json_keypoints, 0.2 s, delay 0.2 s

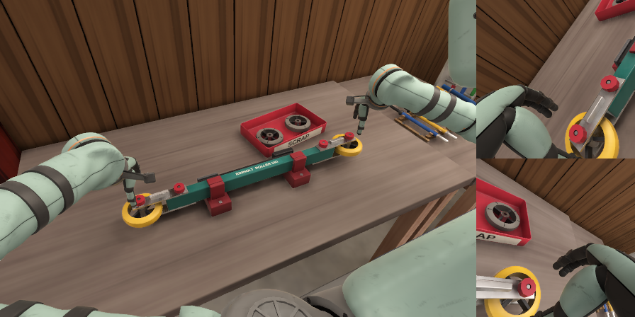R 514 -327 159, 0 0 -100, 80 -60 0, 68, tips 12 0 105, 18 80 105, 3 80 106. L 518 321 158, 0 0 -100, -97 24 0, 68, tips 13 0 104, 17 -80 105, 3 -80 105. Base. Camera 40 282 636, 67 -31 -67, -41 -91 1
{"right": {"points": [514.1, -326.7, 278.7, 479.2, -300.9, 158.6, 549.2, -353.6, 158.9], "thumb": [12.5, -0.4, 104.5], "index": [17.8, 80.1, 105.4], "middle": [2.8, 79.6, 105.6]}, "left": {"points": [518.2, 320.6, 278.2, 475.3, 331.4, 158.3, 560.4, 309.9, 158.1], "thumb": [13.2, 0.5, 104.2], "index": [17.5, -80.3, 105.3], "middle": [3.2, -79.5, 104.7]}, "base": [0.0, 0.0, 0.000]}

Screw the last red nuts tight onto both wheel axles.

{"right": {"points": [442.7, -327.3, 307.7, 399.4, -316.1, 187.6, 486.2, -338.5, 187.7], "thumb": [12.5, -1.6, 104.5], "index": [18.1, 81.1, 105.2], "middle": [3.8, 80.7, 105.6]}, "left": {"points": [448.0, 321.9, 308.1, 403.8, 333.0, 188.3, 491.1, 310.9, 187.9], "thumb": [12.7, 2.0, 104.2], "index": [17.4, -80.9, 105.2], "middle": [3.8, -81.0, 104.8]}, "base": [0.0, 0.2, 0.000]}
